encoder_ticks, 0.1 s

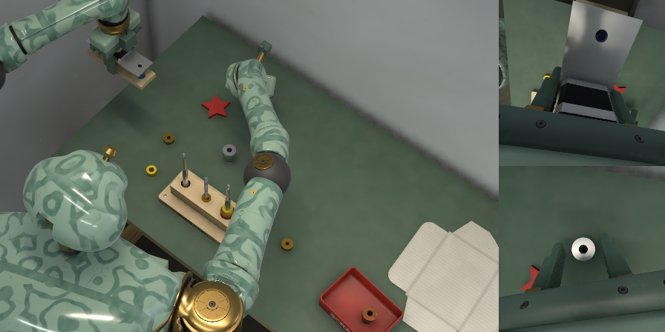R joints 96 6 -106 38 -114 56 19, 766 -116 63, 53 4 -84, 10 -99 1, 45. L joints 111 21 -87 64 138 -124 -23, 612 152 235, 0 0 -100, 94 -33 0, 48. Torso joints 261. Base. Camera -310 -382 1578, 49 12 -86, 31 -95 4
3140,2116,842,2477,757,2684,2268,45,3306,2287,1062,2774,3622,638,1790,48,261,0,0,2048

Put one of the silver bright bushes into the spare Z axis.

3121,2107,844,2458,755,2667,2270,45,3308,2287,1062,2775,3625,636,1792,38,261,0,0,2048
